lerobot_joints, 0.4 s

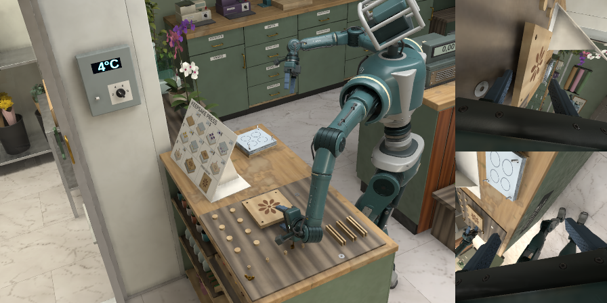R joints 92 34 -95 74 -54 74 -160, 526 -93 1069, -16 55 -82, 19 -80 -57, 110. L joints 19 94 -110 68 53 85 -69, 196 590 916, 80 -48 -36, 31 -19 93, 62. Torso joints 474. Base. Camera -448 1700 2034, 52 -67 -54, -82 -57 -9
{"right_j1.pos": 92.1, "right_j2.pos": 34.0, "right_j3.pos": -95.3, "right_j4.pos": 74.3, "right_j5.pos": -54.1, "right_j6.pos": 73.8, "right_j7.pos": -159.5, "right_grip.pos": 100, "left_j1.pos": 18.5, "left_j2.pos": 94.4, "left_j3.pos": -110.4, "left_j4.pos": 68.0, "left_j5.pos": 53.2, "left_j6.pos": 85.2, "left_j7.pos": -69.5, "left_grip.pos": 57, "t1.pos": 474.2, "forward.pos": 0.0, "left.pos": 0.0, "turn_left.pos": 0.0}

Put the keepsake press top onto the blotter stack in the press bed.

{"right_j1.pos": 92.1, "right_j2.pos": 33.9, "right_j3.pos": -95.3, "right_j4.pos": 74.2, "right_j5.pos": -54.1, "right_j6.pos": 73.8, "right_j7.pos": -159.6, "right_grip.pos": 100, "left_j1.pos": 19.7, "left_j2.pos": 93.9, "left_j3.pos": -108.4, "left_j4.pos": 69.7, "left_j5.pos": 52.5, "left_j6.pos": 82.3, "left_j7.pos": -69.5, "left_grip.pos": 57, "t1.pos": 474.2, "forward.pos": 0.0, "left.pos": -0.2, "turn_left.pos": 0.0}
